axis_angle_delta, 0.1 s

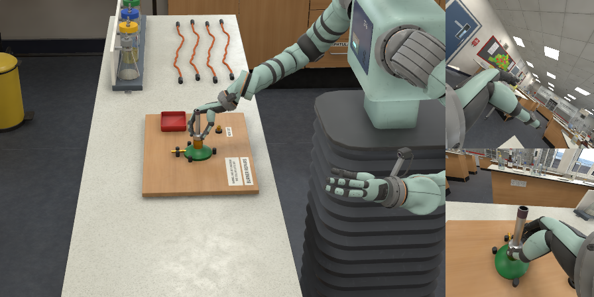R 467 -191 82, 31 47 -82, 84 -54 0, 20, tips 16 22 105, 20 55 105, 4 55 104. L 233 484 357, 92 -37 11, -32 -90 -30, 81, tips 13 10 103, 18 -89 104, 3 -89 105. Base. Camera 555 1698 1145, -7 -86 -51, -100 8 1

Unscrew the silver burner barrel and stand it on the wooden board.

right position: 0.1 0.0 0.1; rotation: 0.04 0.04 1.00 9.1; gripper: 0.6; thumb: -0.1 3.1 -1.4; index: -0.2 -1.3 -0.5; middle: 0.0 -1.3 -0.5
left position: 0.0 0.0 0.0
base: 0.0 0.0 0.0
